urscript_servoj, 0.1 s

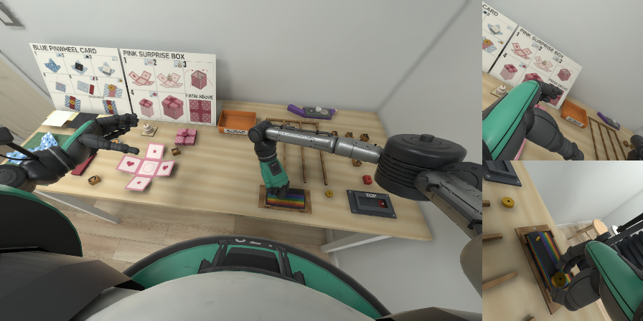R joints 64 16 -96 74 84 -104 -152, 354 -81 49, 0 0 -100, -82 -58 0, 32, tips 15 23 124, 24 70 125, 6 70 125, -10 40 66, -21 39 59. L joints -32 14 43 130 91 -57 21, 349 321 285, 43 -84 -34, -90 -44 -4, 96, tips 15 12 123, 21 -106 124, 4 -106 125, -13 -107 122, -28 -104 102. Torso joints 372. Base. Camera 80 9 618, 55 7 -84, 12 -99 0
servoj([1.1153, 0.2737, -1.6703, 1.2988, 1.4721, -1.8163, -2.6549]) # right
rq_move(170) # right
set_thumb([0.015, 0.023, 0.124]) # right
set_index([0.024, 0.070, 0.125]) # right
set_middle([0.006, 0.070, 0.125]) # right
set_ring([-0.010, 0.040, 0.066]) # right
set_little([-0.021, 0.039, 0.059]) # right
servoj([-0.5573, 0.2366, 0.7502, 2.2742, 1.5828, -0.9888, 0.3613]) # left
rq_move(0) # left
set_thumb([0.015, 0.012, 0.123]) # left
set_index([0.021, -0.106, 0.124]) # left
set_middle([0.004, -0.106, 0.125]) # left
set_ring([-0.013, -0.107, 0.122]) # left
set_little([-0.028, -0.104, 0.102]) # left
set_torso([0.372])
set_base([0.000, 0.000, 0.0000])

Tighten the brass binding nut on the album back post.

servoj([1.1164, 0.2743, -1.6730, 1.3045, 1.4686, -1.8175, -2.6494]) # right
rq_move(169) # right
set_thumb([0.015, 0.024, 0.124]) # right
set_little([-0.022, 0.039, 0.059]) # right
servoj([-0.5573, 0.2365, 0.7508, 2.2732, 1.5841, -0.9894, 0.3602]) # left
set_base([0.000, 0.000, 0.0003])
